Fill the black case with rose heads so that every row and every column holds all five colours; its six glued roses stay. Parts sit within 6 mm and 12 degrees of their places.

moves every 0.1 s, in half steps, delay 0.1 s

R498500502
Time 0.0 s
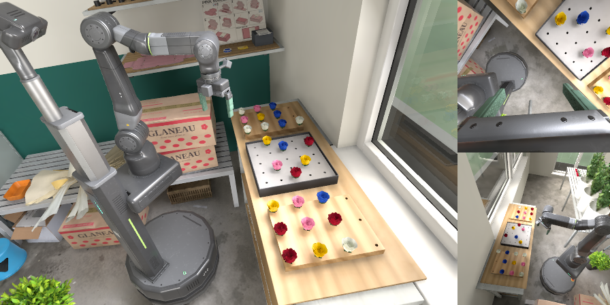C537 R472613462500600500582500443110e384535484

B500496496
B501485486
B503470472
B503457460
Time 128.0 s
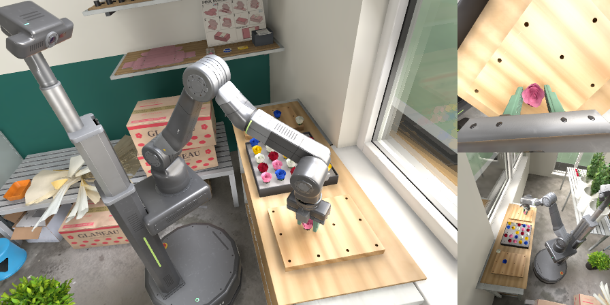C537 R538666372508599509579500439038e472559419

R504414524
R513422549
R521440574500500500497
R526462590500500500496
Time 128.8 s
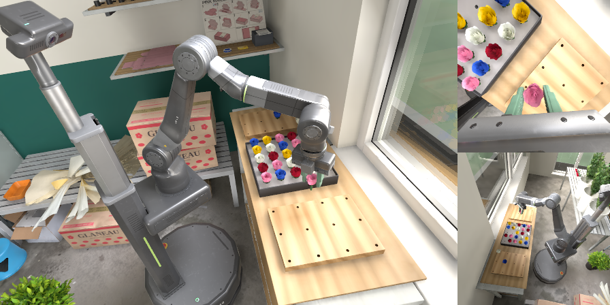C537 R545646398508599509579500439035e467550435

R527498600500500500500
R527500598
R527500598
R527498600
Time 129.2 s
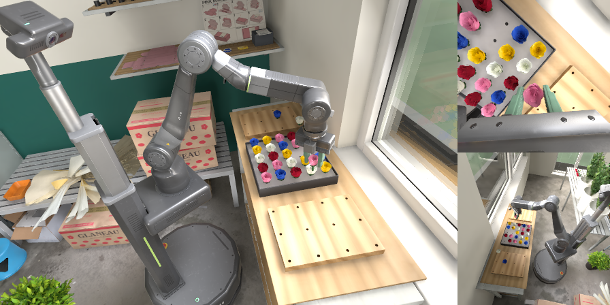C537 R552646420507599509579500439035e468550444

R527498600
R527502598
R527506596
R524520588
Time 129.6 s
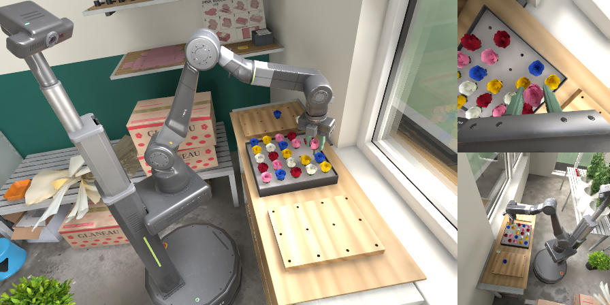C537 R559646442507599509579500439035e471551453

R519536575
R510542547
R502538522
R499522506
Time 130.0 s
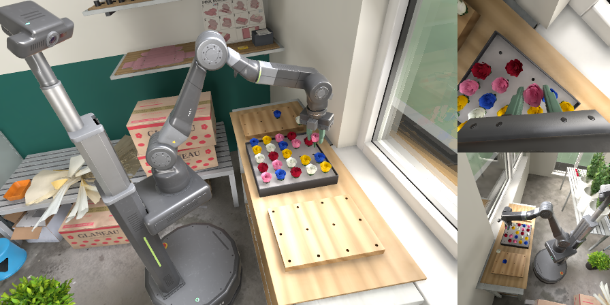C537 R564653458507599509579500439035e476555460

hold
hold
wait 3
R496498498
hold
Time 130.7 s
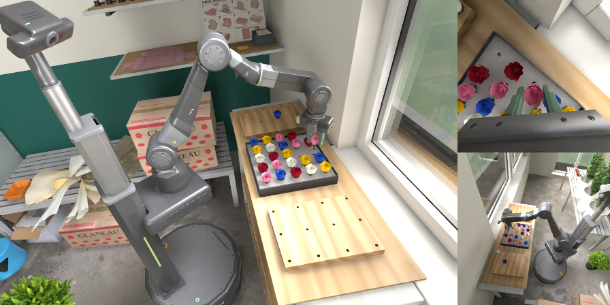C537 R564656459507599509579500439035e477556460

hold
hold
R498518500
R498538500
R498542500
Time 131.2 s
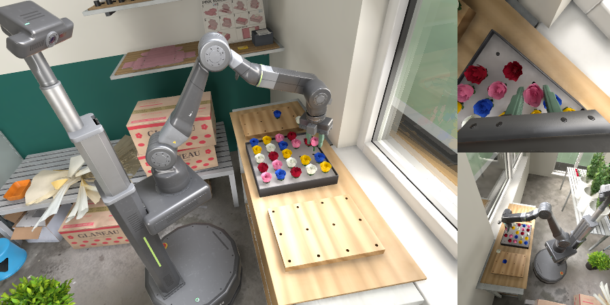C537 R564661458507599509579500439035e479557460

R496534500
R496524500
R496518500500500500517
hold
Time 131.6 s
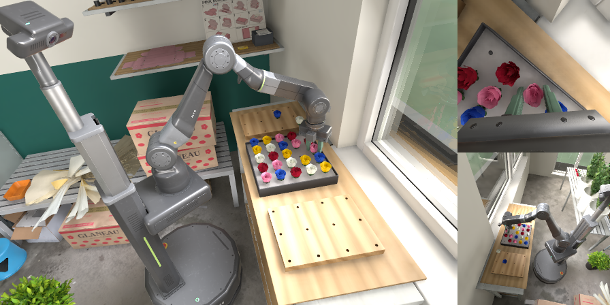C537 R564666458507599509579500439035e481559460

R498502500
hold
hold
hold
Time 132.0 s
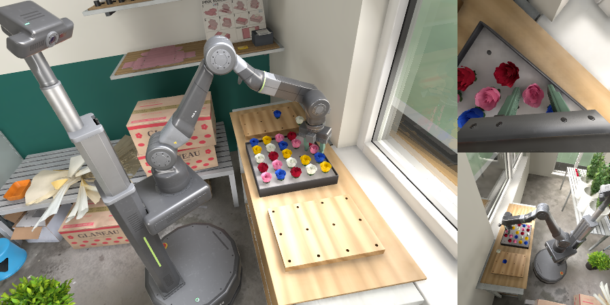C537 R564668458507599509579500439052e481559460

hold
hold
hold
hold
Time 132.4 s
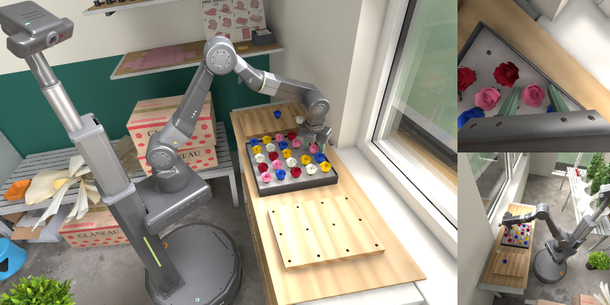C537 R564667458507599509579500439052e481559460

R498462502
R497428506
R495422533
R496440565
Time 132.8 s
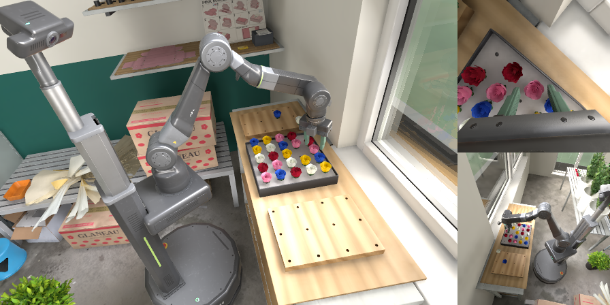C537 R564658460507599509579500439052e478557460

R495464593
R494484607
R494494611
R494498611
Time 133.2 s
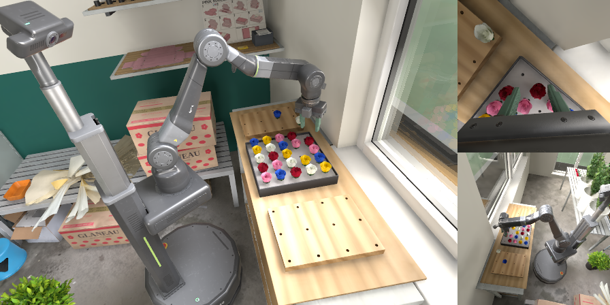C537 R563651484507599509579500439052e474555471

R494498611
R492500611
R494506607
R495514597
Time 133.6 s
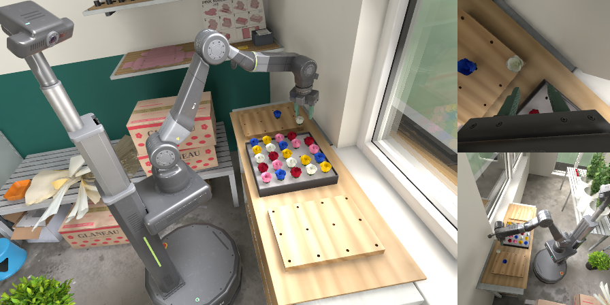C537 R562651505507599509579500439052e474558479

R494526569
R496530541
R498520516
R498506504
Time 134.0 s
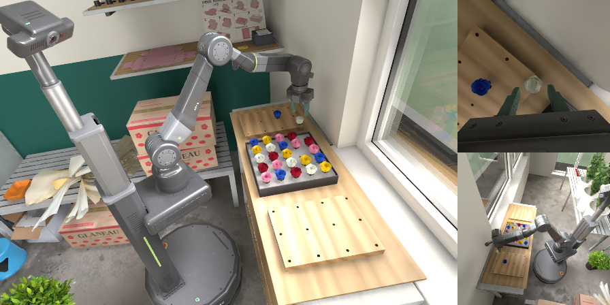C537 R562657519507599509579500439052e476562487

hold
hold
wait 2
R498522498500500500497
R500546498500500500496
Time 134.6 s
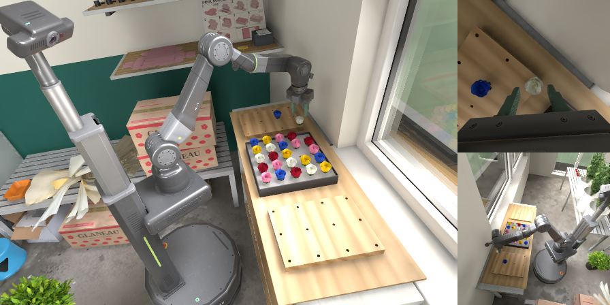C537 R562657519507599509579500439052e476562488

R500550498
R498538500
R496526500500500498497
R498516500
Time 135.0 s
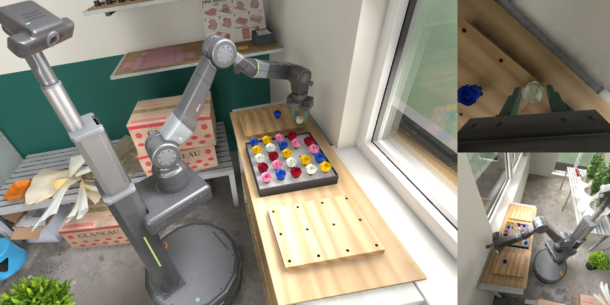C537 R562667519507599509579500439048e479565489

R498506498500500500497
R498500498
R498498500500500500497
hold
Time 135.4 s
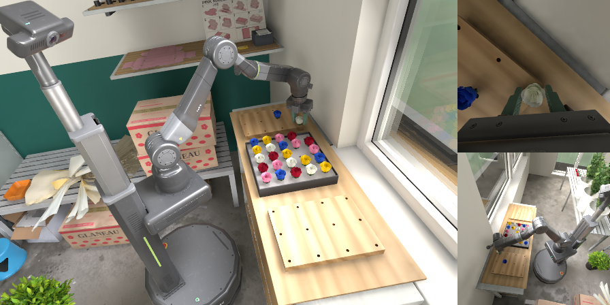C537 R562670518507599509579500439042e480566490

hold
R498498498500500500497
R498494498
R498474500
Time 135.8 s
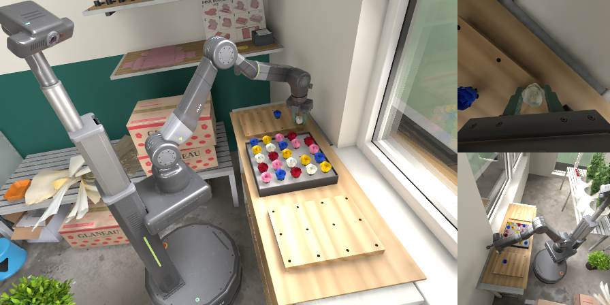C537 R562669518507599509579500439039e480566489

R498450500500500498497
R497426492
R496414480500500500500
R496420454
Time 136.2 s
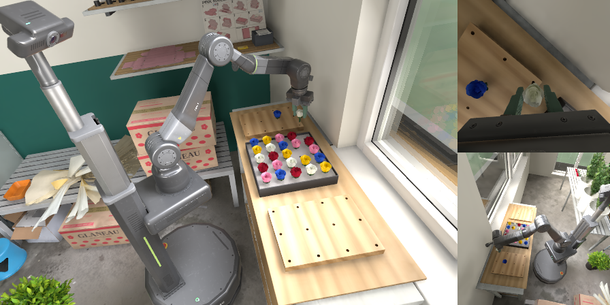C537 R562657517508599509579499439037e477563488

R495438428500500500497
R493464408500500500496
R493488400500500500508
R493516406500500500508
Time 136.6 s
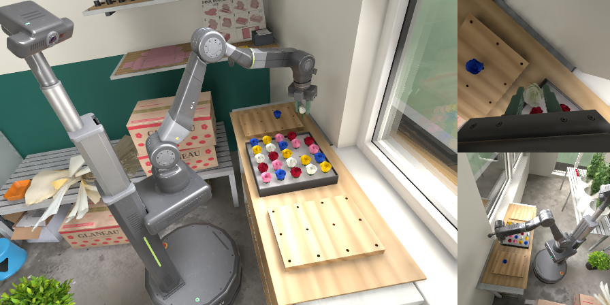C537 R561646501508599509579500439035e472556479

R495534422
R496542452
R496540478
R497524494
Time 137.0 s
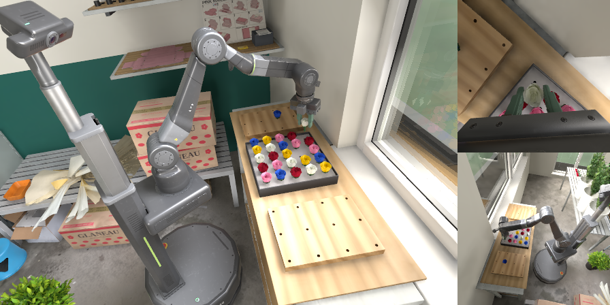C537 R560654487508599510579500439035e472554472

R496506498
R496498500500500500500
hold
hold
